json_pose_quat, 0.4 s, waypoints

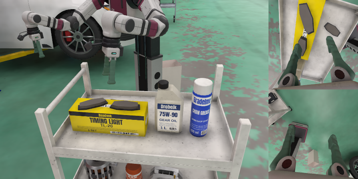R 561 -212 981, 0 0 -100, 0 -100 0, 100. L 465 469 1037, 18 -3 -98, -27 -96 -2, 76. Camera 839 1186 1404, -50 -73 -47, -81 59 -5
{"right": {"position": [0.561, -0.212, 0.981], "rotation": [0.000, -1.000, 0.000, 0.000], "gripper": 0.100}, "left": {"position": [0.465, 0.469, 1.037], "rotation": [0.004, 0.986, -0.138, 0.091], "gripper": 0.076}}

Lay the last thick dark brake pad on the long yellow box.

{"right": {"position": [0.562, -0.212, 0.981]}, "left": {"position": [0.456, 0.470, 1.041], "rotation": [0.009, 0.987, -0.138, 0.087]}}
